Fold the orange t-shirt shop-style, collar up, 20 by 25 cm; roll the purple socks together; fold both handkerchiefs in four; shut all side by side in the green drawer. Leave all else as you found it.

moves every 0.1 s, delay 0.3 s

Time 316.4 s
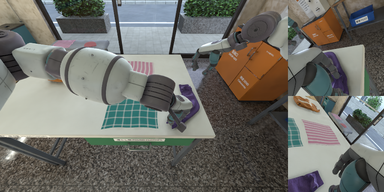C548 R572587374499600500436499577031t521532653i530583655m506584654e658531264 L533611315500600500419500441028t521466653i530418655m506418654e399540323 E500548

L500505500
Lm500499501
hold
hold
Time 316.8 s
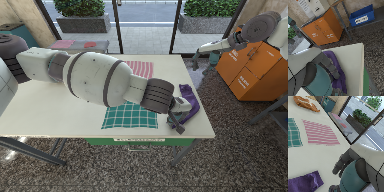C548 R572587374499600501436499577031t521532653i530583655m506584654e658531264 L533614315500600501419501441027t521466653i530418654m506418654e399542323 E500548

R503500500500496500500 Lt500497500i500502500m500502500
R506500500500492499500 Lt500495500i500504500m500504500
R510500501500489500500
R510500501499487500500 L499504500t500496500i500504500m500504500
R512500501499486500500 Lt500496500i500504500m500504500
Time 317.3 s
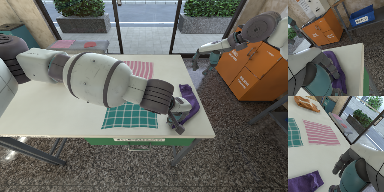C548 R572587374500600501434499575031t521532653i530583655m506584654e658531264 L533614315501600501419501441026t521465653i529418654m506419654e399543323 E500548

R511499500500485500500e498500504 Lt500496500
R512499500500484500500e498500504 Lt500496500i500504500m500504500
R512499501500484500500e498501504 Lt500496500i500504501m500504501
R512501500499485500500 Lt500496500
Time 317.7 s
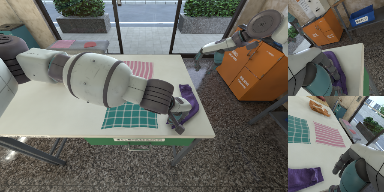C548 R576587374500600500421500562031t521532653i530583655m506584654e658533265 L533614315501600501419501441016t521460653i529423654m506424654e398543323 E500548

R512500501499485499500 Lt500496500i501505500m500504500
R512500501500484499500 Lt500496500i501507500m500505500
R512500500500484500500 Lt500496500m500505500
R512499500500485500500 Lt500495500i500502500m500504500
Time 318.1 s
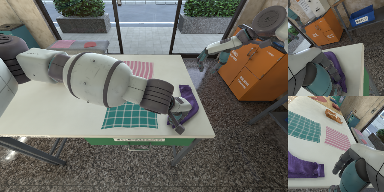C548 R581587374499600500409499542031t521532653i530583655m506584654e657533266 L533614315501600501419501441007t521455653i529427655m506429654e398543323 E500548

R512500501499485500500 Lt500494500i500499499m500505500
R511500501499486499500e494497510 Lt500493499m500505500
R510500501499487499500 Li500502499m500502500
R508499501500490499500 Lt502486495i499510497m500503498
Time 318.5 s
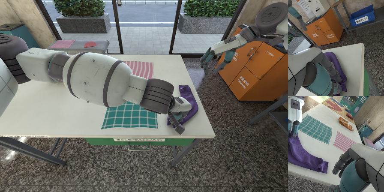C548 R587587374499600501402499519031t521532653i530583655m506584654e655535270 L533614315501600501419501441000t521453654i530433655m506434654e399543323 E500548

R506501500500493500500 Lt503474489i499518494m501506496
R503500500499496500500 Lt505465484i499523490m501510494
hold
hold
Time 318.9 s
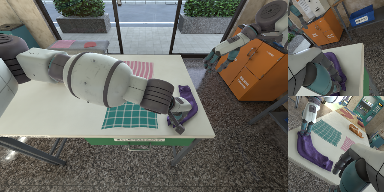C548 R591586374500600500400500500031t521532653i530583655m506584654e653534274 L533614315501600501419501441000t521450654i530432655m506436655e399543323 E500548

R500501501
hold
hold
R500501501
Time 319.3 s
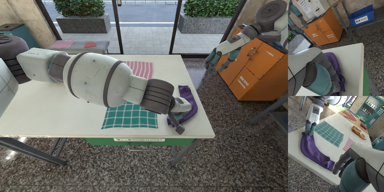C548 R592586374500600500400500497031t521532653i530583655m506584654e652535275 L533614315501600501419501442000t519450654i525433654m506436654e399543323 E500548

hold
R501501501
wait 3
L499503501499500501500
L500500501498500503500
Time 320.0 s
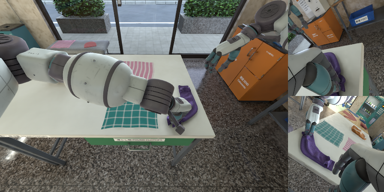C548 R592587374500600500400500497031t521532653i530583655m506584654e652535275 L533614315501600501419501442000t519450654i525433654m506436654e399543323 E500548

L501495502496500505500
L502491502495499507500
L502489501495500507500e514476506
L502488501496500507500e515479505
L502489501496500506500e511483504
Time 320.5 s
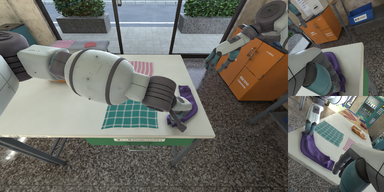C548 R592587374500600500400500497031t521532653i530583655m506584654e652535275 L533613315497600498419496442000t519450654i525433654m506436654e401540323 E500548

L501493501497500504500
L500498501
hold
hold
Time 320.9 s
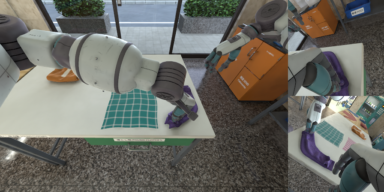C548 R592586374500600500400500497031t521532653i530583655m506584654e652535274 L533608315487599491420485442000t519450654i525433654m506436654e406531325 E500548

hold
hold
hold
hold
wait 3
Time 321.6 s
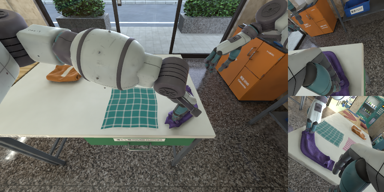C548 R592586374500600500400500497031t521532653i530583655m506584654e652534274 L533607315486598490420483442000t519450654i525433654m506436654e407530326 E500548

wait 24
L501499501498500502500
L503499502497500504500
L505498503495500507500
L506498504494500509500
L507497505493500509500
L507498505493500510500
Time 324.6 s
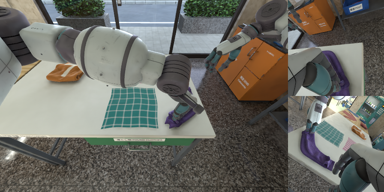C548 R592586374500600500400500497031t521532653i530583655m506584654e652534274 L534607316482597487421478443000t519450654i525433654m506436654e409529326 E500548

L507498505493500510500
L507499505493500510500e528492504
L508501506493500510500
L509503506493500510500
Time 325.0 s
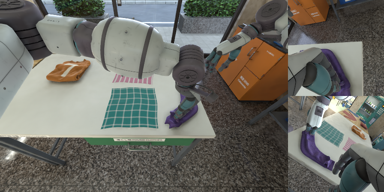C548 R592586374500600500400500497031t521532653i530583655m506584654e652534274 L536606317468592477425461446000t519450654i525433654m506436654e419526328 E500548

L510506506493500510500
L510506507494500510500
L509506507494500509500
L508505506494500508500
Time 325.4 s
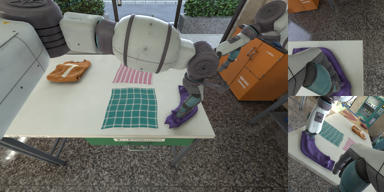C548 R592587374500600500400500497031t521532653i530583655m506584654e652535275 L539607319455583467432445451000t519450654i525433654m506436654e431525330 E500548

L506504505496500506500
L505503503497500505500
hold
hold
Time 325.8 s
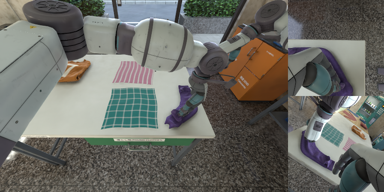C548 R592587374500600500400500497031t521532653i530583655m506584654e652535275 L542609322445573460440432457000t519450654i525433654m506436654e443527331 E500548

hold
hold
L501500502t506466485
L503500503t505477490i503515494m501504497
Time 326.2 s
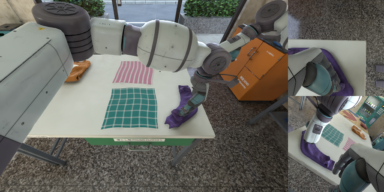C548 R592587374500600500400500497031t521532653i530583655m506584654e652535275 L543609322443571458443429458000t519450654i525433654m506436654e447528331 E500548

L503499502t503497497i504501498m500494499
L503498502t502511499i504490500m500487500
L503497502t501514500i503488500m500486501
L504496503t501515501i501489501
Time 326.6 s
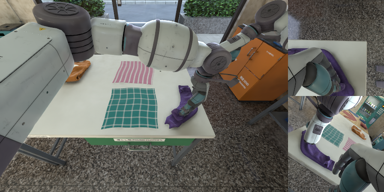C548 R592587374500600500400500497031t521532653i530583655m506584654e652535275 L543609323443571458443429458000t520449653i527433655m506435654e447528331 E500548

L504495503t500506501i500496501m500496501
L505494504
L506492504501500499500i500501500m500501500e505492499
L507489505502500498500t500499500
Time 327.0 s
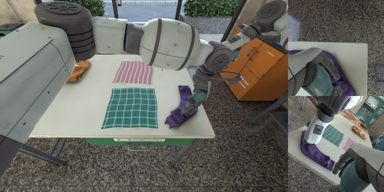C548 R592587374500600500400500497031t521532653i530583655m506584654e652535275 L545607324443571458443429458021t521463653i530421654m506421654e448528331 E500548

L506486504503500496500
L503486502504500494500
L501490501
L500496500501500498500
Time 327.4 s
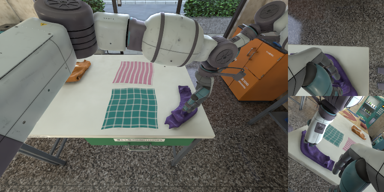C548 R592587374500600500400500497031t521532653i530583655m506584654e652535275 L548604326444573460441431457020t521463653i530422655m506422655e450526331 E500548

hold
hold
hold
L496498498502500498500
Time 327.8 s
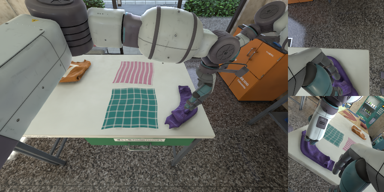C548 R592587374500600500400500497031t521532653i530583655m506584654e652535275 L548601326448577462438436455020t521462653i530422655m506422655e447524331 E500548

L493496495504500495500
L490494493506500492500
L487493492507500490500
L486493490508500489500
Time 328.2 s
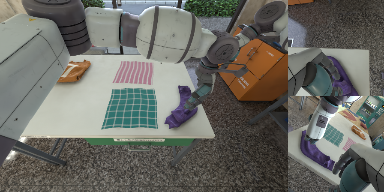C548 R592587374500600500400500497031t521532653i530583655m506584654e652535275 L547601326450579464437438454020t521462653i530422655m506422655e446524331 E500548

L485494489508500488500e463493495
L485497489508500488500
L484501489508500488500
L483504488507500489500
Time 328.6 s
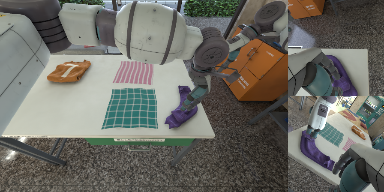C548 R592587374500600500400500497031t521532653i530583655m506584654e652535275 L543598323462589473428454448020t521462653i530422655m506422655e433522330 E500548

L483504488507500489500
L485505489507500489500
L487504490507500490500
L489503492505500493500
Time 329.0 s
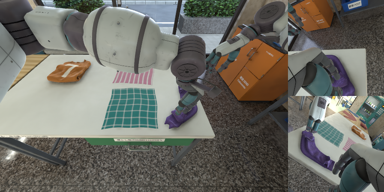C548 R592588374500600500400500497031t521532653i530583655m506584654e652535275 L537599318478596485422474443020t521462653i530422655m506422655e416522328 E500548

R500500500 L492503494503500495500
L496502497502500497500
hold
hold
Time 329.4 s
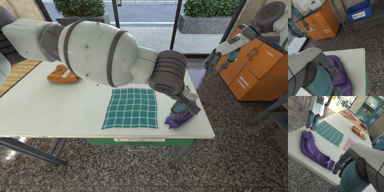C548 R592587374500600500400500497031t521532653i530583655m506584654e652535275 L532601315491599494419489442020t521462653i530422655m506422655e404527324 E500548

hold
hold
L501507501503500496500t500504500i500496500m500496500e495506499
L503513502505500492500t500505500i500494500m500494500
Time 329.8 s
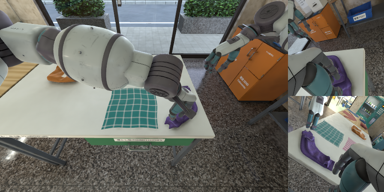C548 R592587374500600500400500497031t521532653i530583655m506584654e652535275 L531601314493600495419492441020t521462653i530422655m506422655e401529323 E500548

L503516502505500492500t500505500m500495500
L503515503504500494500
L503516501503500497500
L502514501
